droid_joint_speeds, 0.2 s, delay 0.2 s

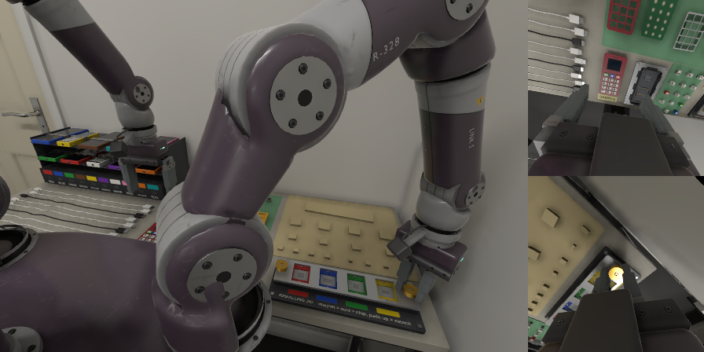R joints 56 25 23 105 0 27 -17, 263 -492 41, 0 0 -100, -63 -78 0, 25. L joints -20 14 -1 133 0 35 19, 332 92 144, 0 0 -100, 0 -100 0, 94. Torso joints 647. Base. Camera -128 -286 438, 88 19 -44, 22 -98 1

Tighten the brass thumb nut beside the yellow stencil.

[0.00, 0.00, 0.00, 0.00, 0.00, 0.01, 0.00, 0.57, 0.00, 0.00, 0.00, 0.00, 0.00, 0.00, 0.00, 0.00, 0.000, 0.000, 0.000, 0.00]
